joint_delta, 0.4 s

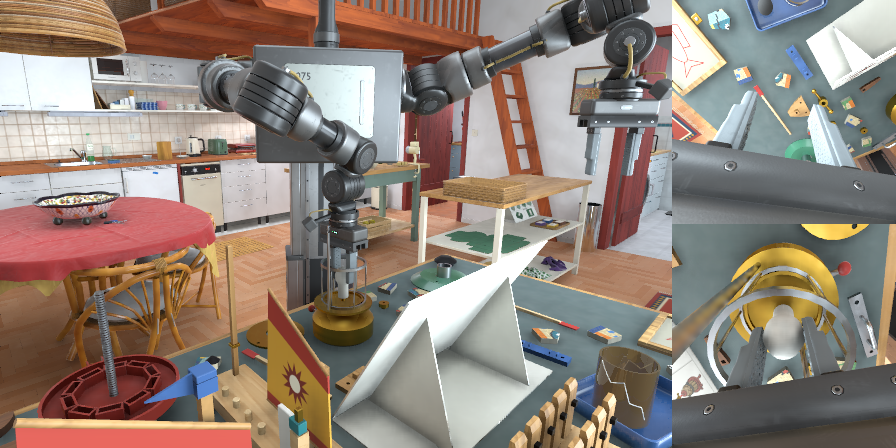R joints 85 -15 -119 118 -66 -18 96, 270 34 144, 0 0 -100, -82 -57 0, 36. L joints 133 55 -133 102 -81 21 -63, 478 490 403, 0 0 -100, -22 -98 0, 52. Torso joints 902. Base. Camera 1167 -105 490, -96 13 -24, 14 99 0

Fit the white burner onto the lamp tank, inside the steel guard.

R488501490490506489489464 L500501500501500500500500 B500500500
